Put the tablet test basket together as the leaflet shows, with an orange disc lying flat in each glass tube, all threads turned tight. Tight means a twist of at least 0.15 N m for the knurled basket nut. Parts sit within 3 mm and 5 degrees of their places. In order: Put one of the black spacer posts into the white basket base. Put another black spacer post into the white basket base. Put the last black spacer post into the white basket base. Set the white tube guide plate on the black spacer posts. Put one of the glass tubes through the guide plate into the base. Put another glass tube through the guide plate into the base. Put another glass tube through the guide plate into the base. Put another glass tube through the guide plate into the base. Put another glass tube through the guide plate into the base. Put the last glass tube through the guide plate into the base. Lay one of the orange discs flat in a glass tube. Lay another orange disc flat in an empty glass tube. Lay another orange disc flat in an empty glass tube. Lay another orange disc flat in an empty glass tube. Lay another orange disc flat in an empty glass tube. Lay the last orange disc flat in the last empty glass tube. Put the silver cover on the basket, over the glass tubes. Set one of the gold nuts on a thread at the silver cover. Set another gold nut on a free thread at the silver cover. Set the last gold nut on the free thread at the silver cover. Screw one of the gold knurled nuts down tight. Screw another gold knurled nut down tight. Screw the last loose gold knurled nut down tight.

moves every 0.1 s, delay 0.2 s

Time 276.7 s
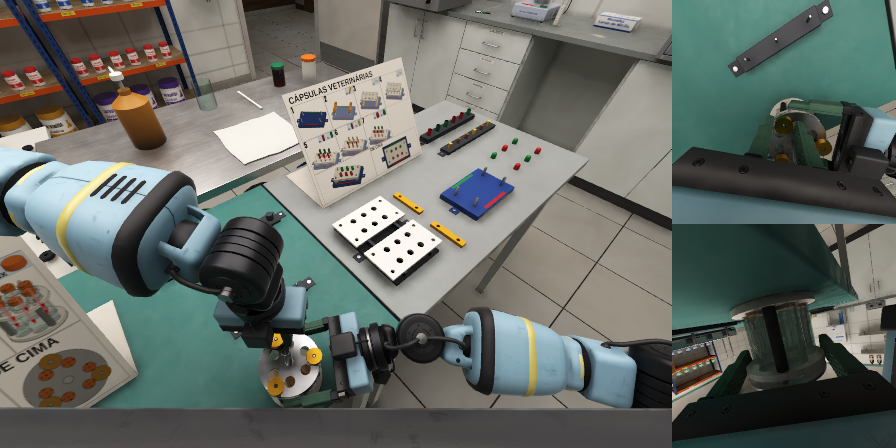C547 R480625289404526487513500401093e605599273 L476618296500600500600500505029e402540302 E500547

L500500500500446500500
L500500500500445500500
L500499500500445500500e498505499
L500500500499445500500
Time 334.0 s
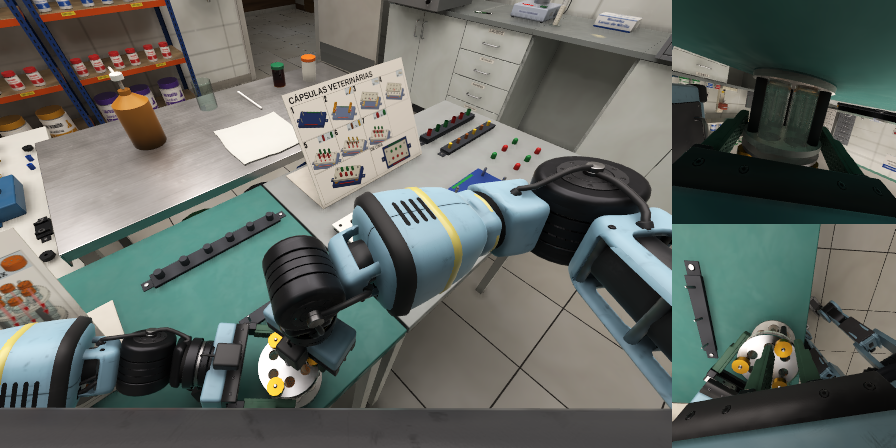C547 R492616289500600500588500452029e566555308 L485626288597526502498500600094e368573264 E500547

R500500500500445500500
R500500500500445500500
R500500500500445500500
R500500501500449500500
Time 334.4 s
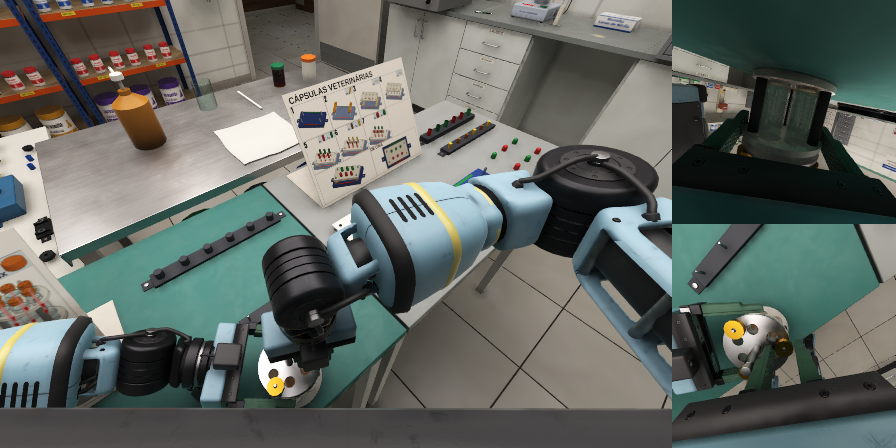C547 R492616289500600500594500533029e566552308 L485626288597526502498500600094e368573264 E500547

R500500500500469500500
R500500500500489500500
hold
hold
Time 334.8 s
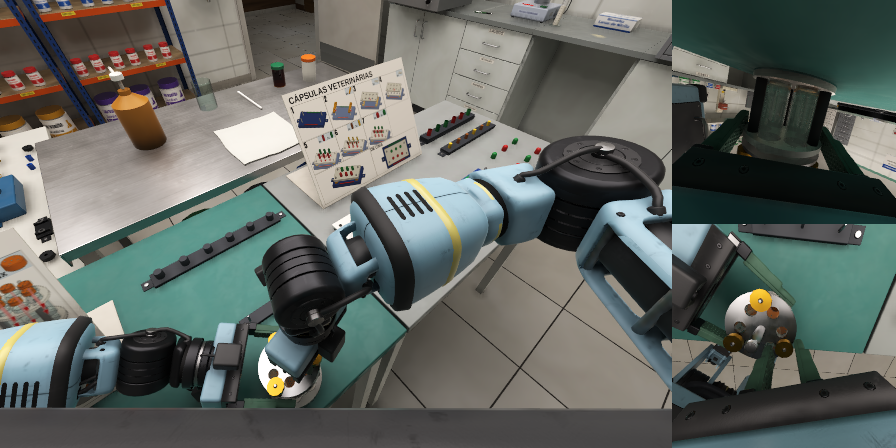C547 R492616289500600500552500585029e565550309 L485626288597526502498500600094e368573264 E500547

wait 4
R500501500
hold
hold
hold
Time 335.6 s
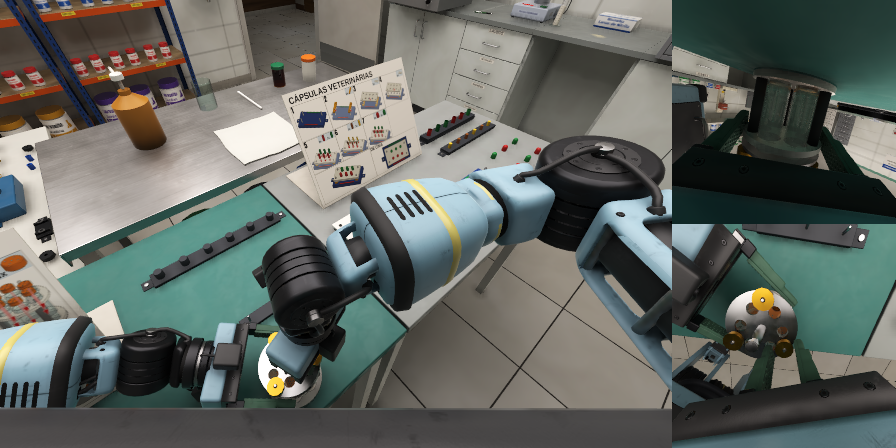C547 R492617289500600500551500586029e565550309 L485626288597526502498500600094e368573264 E500547

R500501500500500500471
R500503500500502500500
R500503500500511500500
R500503500500523500500
R500503500500537500500e501503500
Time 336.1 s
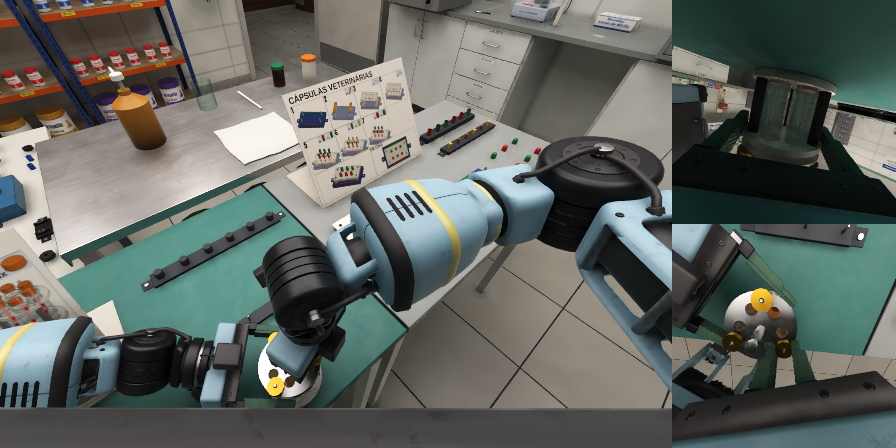C547 R492617290500600500554500584021e565551309 L485626288597526502498500600094e368573264 E500547

R500502500500548500500
R500502500500553500500
R500502500500555500500
R500502500500554500500
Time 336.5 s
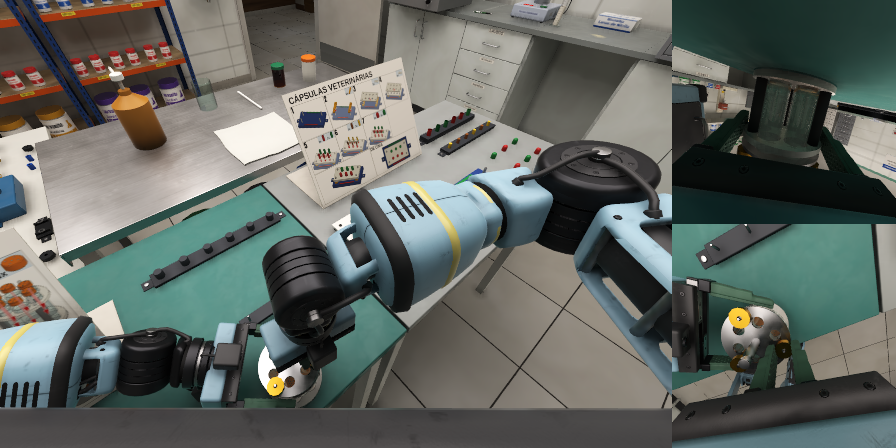C547 R492617290500600500592500539021e566552308 L485626288597526502498500600094e368573264 E500547

R500502500500555500500
R500502500499554500500
R500502500500554500500
R500502500500555500500
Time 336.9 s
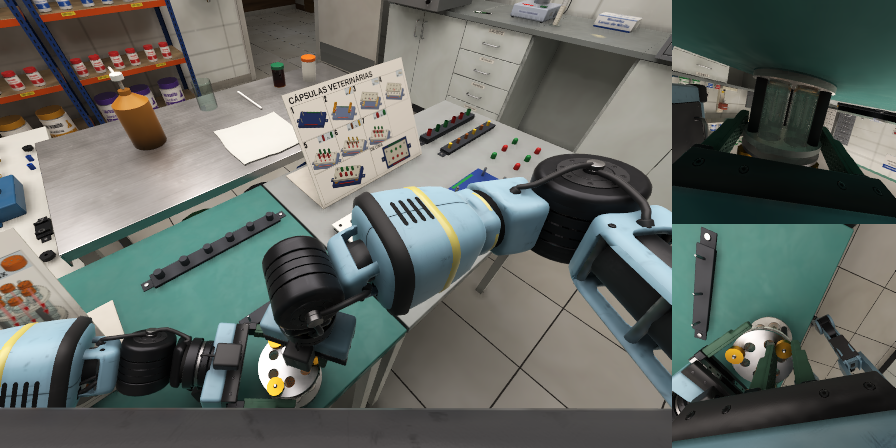C547 R492617290500600500592500460021e566555308 L485626288597526502498500600094e368573264 E500547

R500502500500554500500
R500502500500554500500e501507498
R500502500500554500500
R500502500500555500500
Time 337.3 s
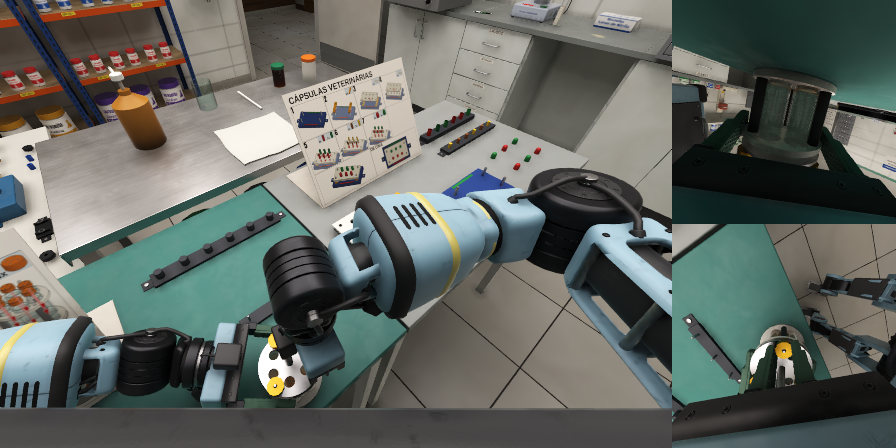C547 R492617290500600500534500406021e567559307 L485626288597526502498500600094e368573264 E500547

R500502500500555500500
R500502500500554500500
R500502500500554500500
R500502500500555500500
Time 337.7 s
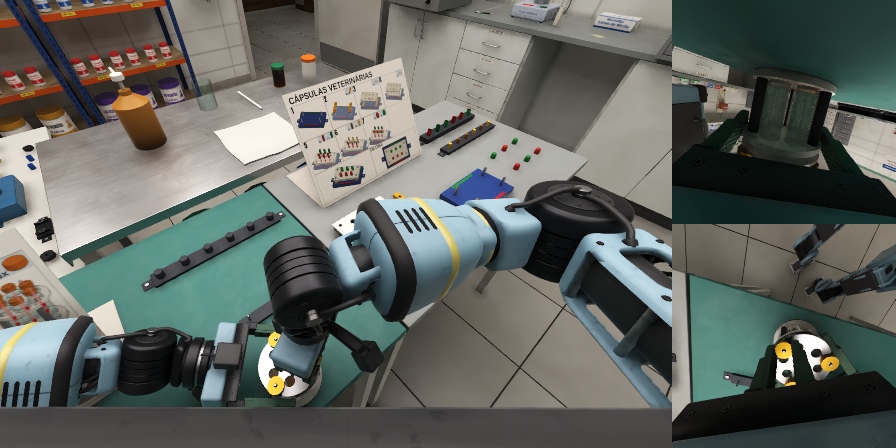C547 R492617290500600500454500411021e567563307 L485626288597526502498500600094e368573264 E500547

R500502500500555500500
R500502500500554500500
R500502500500555500500
R500502500500555500500e500512497
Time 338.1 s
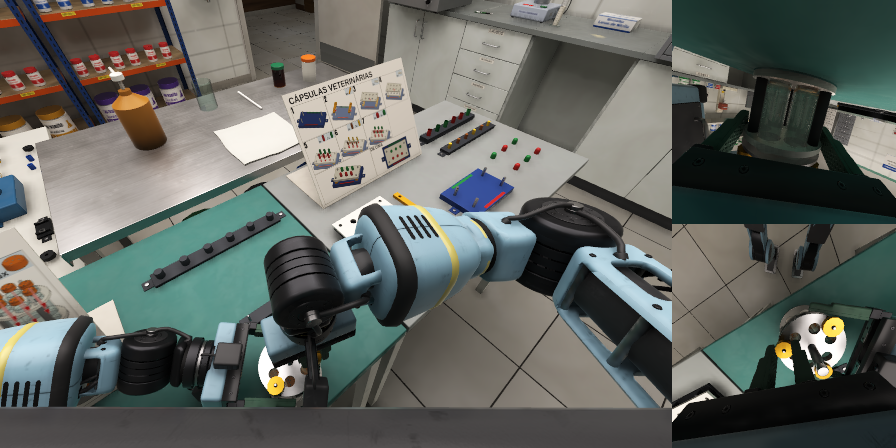C547 R492617290500600500404500472021e567568305 L485626288597526502498500600094e368573264 E500547

R500502500500551500500
R500502500500533500500
hold
R500502500500504500500
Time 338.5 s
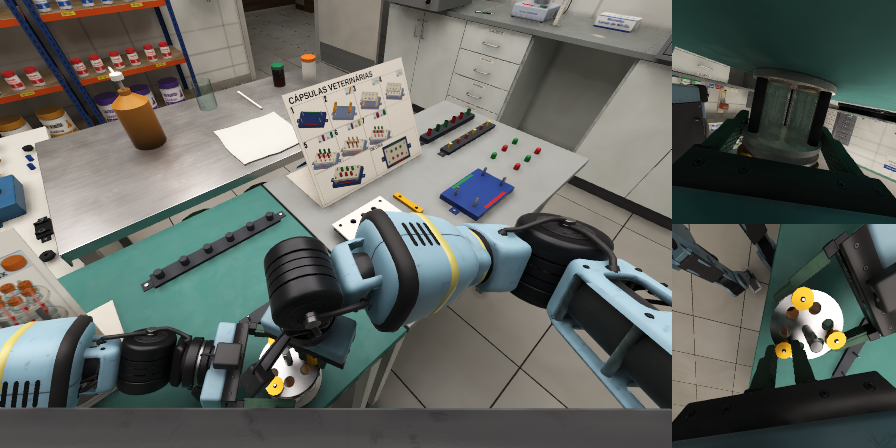C547 R492617290500600500410500544021e567573304 L485626288597526502498500600094e368573264 E500547

hold
hold
R500502500500502500510 L500500500500499500516
R500502500500502500508
hold
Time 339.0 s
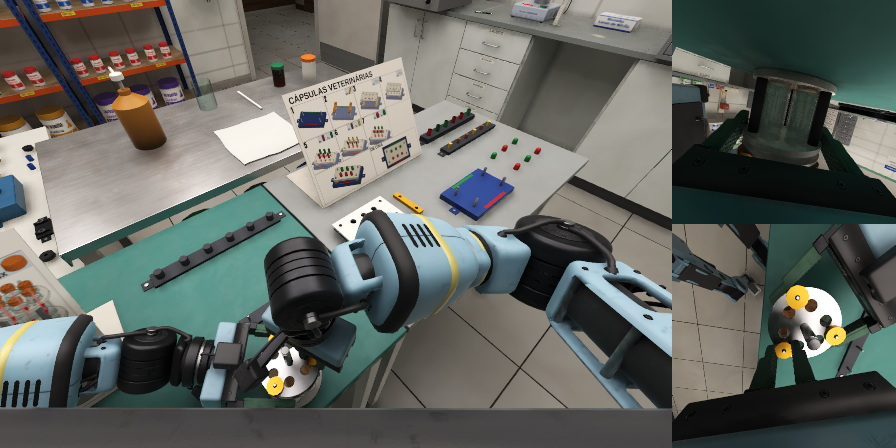C547 R492617290500600500412500548021e567574303 L485626288597526501499500600094e368573265 E500547

hold
R500498501 L498499500
R500493501e501488504 L488497500
R501487500e501478507 L476494499
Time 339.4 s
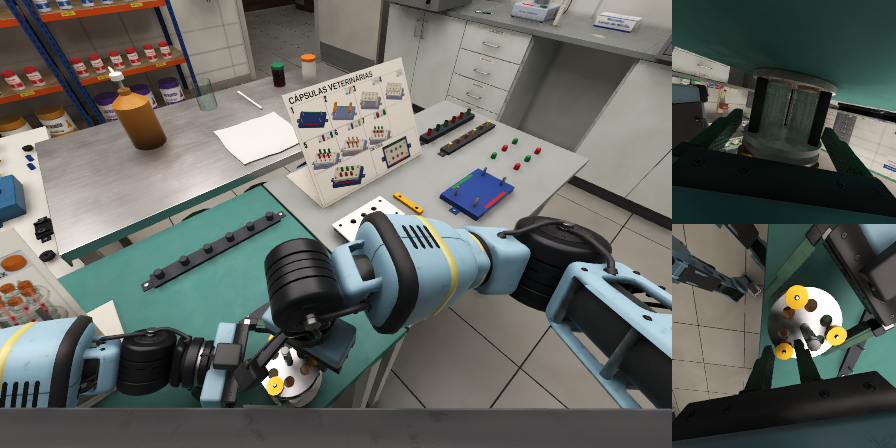C547 R492618289500600500413500549029e567574303 L485626288597526502498500600110e368573264 E500547

R506478500e506478506 L464490498
R514471500e513473506 L457486498
R525465500e524465506 L463474499
R532463500499500500500e531466503 L474464499
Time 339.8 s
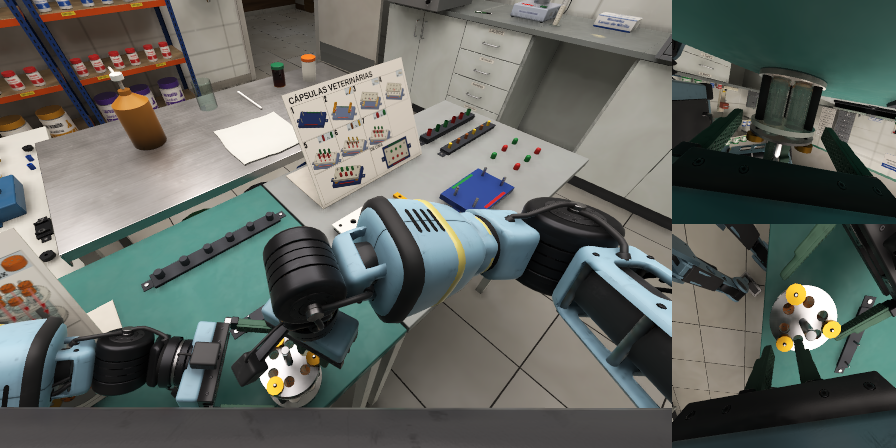C547 R493612290500600500413500549029e568567305 L475623288597526502498500600110e363567258 E500547

R536463500e536462499 L477460499
R535464500e535465495 L475462500
R527471500 L478471500
R517482500 L486482500
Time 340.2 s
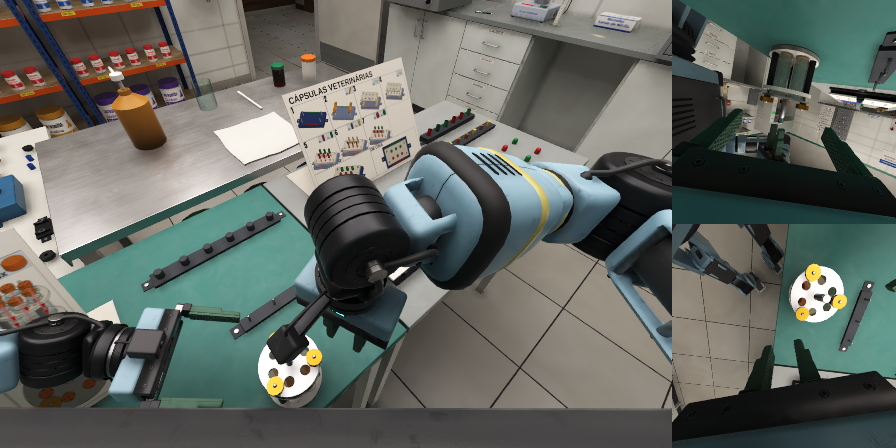C547 R506596290500600500413500549029e580552307 L461609287597526502498500600110e356554244 E500547

R508491501 L494491500
R503497501 L498497500
hold
hold
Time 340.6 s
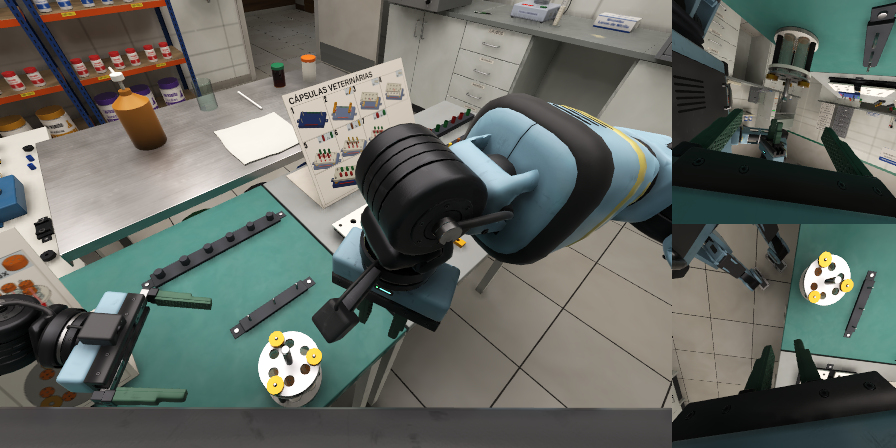C547 R514587290499600500413500549029e589545305 L454600288597526502498500600110e354550236 E500547

hold
hold
hold
hold
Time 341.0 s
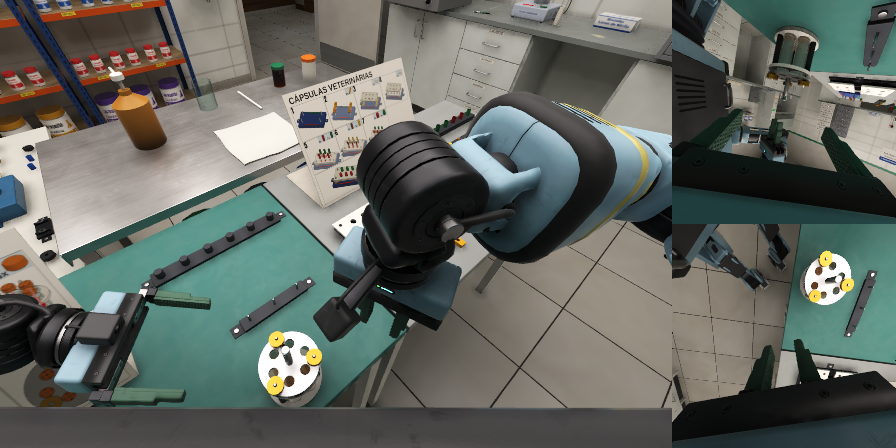C547 R514587290500600500413500549029e589545305 L454600288597526502498500600110e354550236 E500547

hold
hold
hold
hold
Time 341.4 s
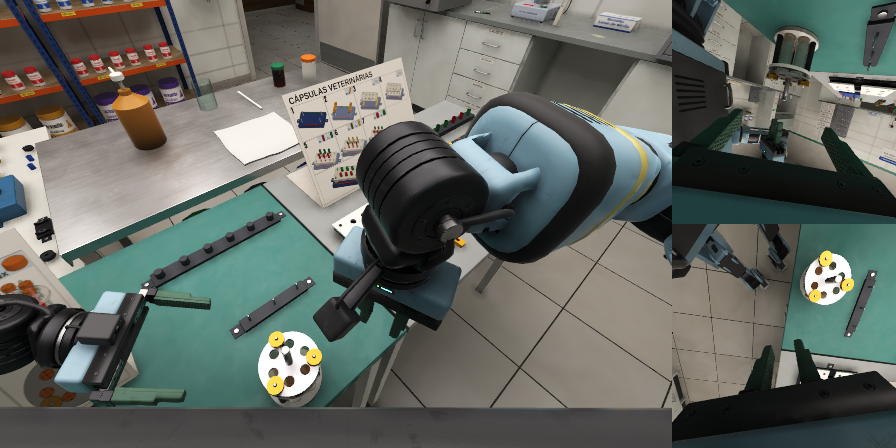C547 R514587290500600500413500549029e589545305 L454600288597526502498500600110e354550236 E500547

done
